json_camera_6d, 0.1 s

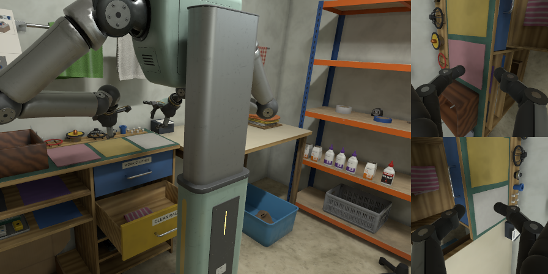R -237 -75 1298, -63 54 55, -44 -84 32, 41, tips 0 -30 145, 23 103 129, 0 29 147, -23 103 129. L -415 -30 1141, -33 49 81, 44 84 -32, 41, tips 0 30 145, 23 -103 129, 0 -29 147, -23 -102 129. Base. Camera 1286, 6 -96 -29
{"right": {"position": [-0.237, -0.075, 1.298], "rotation": [-0.638, 0.040, -0.769, -0.437, -0.841, 0.318], "gripper": 0.041, "thumb": [0.000, -0.030, 0.145], "index": [0.023, 0.103, 0.129], "middle": [0.000, 0.029, 0.147], "ring": [-0.023, 0.103, 0.129]}, "left": {"position": [-0.415, -0.030, 1.141], "rotation": [0.835, -0.245, 0.494, 0.438, 0.839, -0.324], "gripper": 0.041, "thumb": [0.000, 0.030, 0.145], "index": [0.023, -0.103, 0.129], "middle": [0.000, -0.029, 0.147], "ring": [-0.023, -0.102, 0.129]}, "base": [0.000, 0.000, 0.000]}

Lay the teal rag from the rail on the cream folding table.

{"right": {"position": [-0.236, -0.095, 1.292], "rotation": [-0.637, 0.040, -0.770, -0.437, -0.841, 0.318], "gripper": 0.041, "thumb": [0.000, -0.030, 0.145], "index": [0.023, 0.103, 0.129], "middle": [0.000, 0.029, 0.147], "ring": [-0.023, 0.103, 0.128]}, "left": {"position": [-0.414, -0.050, 1.135], "rotation": [0.835, -0.245, 0.493, 0.437, 0.839, -0.324], "gripper": 0.041, "thumb": [0.000, 0.031, 0.145], "index": [0.023, -0.103, 0.129], "middle": [0.000, -0.028, 0.147], "ring": [-0.023, -0.102, 0.129]}, "base": [0.000, 0.000, 0.001]}
